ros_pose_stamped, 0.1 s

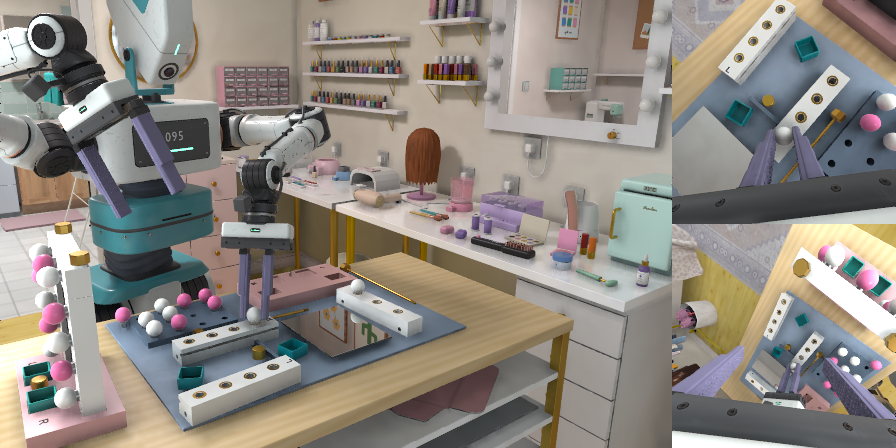R 507 -305 308, 36 25 -90, -91 -12 -40, 128. L 527 -114 58, 20 -29 -94, -82 -57 0, 27. Base. Camera 1273 -780 503, -61 74 -27, 77 64 1
right_pose: {position: {x: 0.5067, y: -0.3046, z: 0.3075}, orientation: {x: -0.745, y: 0.628, z: -0.060, w: 0.216}}
right_gripper: {position: 0.1280}
left_pose: {position: {x: 0.5265, y: -0.1137, z: 0.0584}, orientation: {x: 0.871, y: -0.458, z: 0.158, w: 0.081}}
left_gripper: {position: 0.0270}
base: {forward: 0.0000, left: 0.0000, turn_left: 0.000}

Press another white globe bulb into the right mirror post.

right_pose: {position: {x: 0.5084, y: -0.3052, z: 0.3066}, orientation: {x: -0.745, y: 0.629, z: -0.058, w: 0.216}}
left_pose: {position: {x: 0.5266, y: -0.1137, z: 0.0404}, orientation: {x: 0.872, y: -0.458, z: 0.153, w: 0.080}}
left_gripper: {position: 0.0000}
base: {forward: -0.0001, left: 0.0000, turn_left: 0.000}
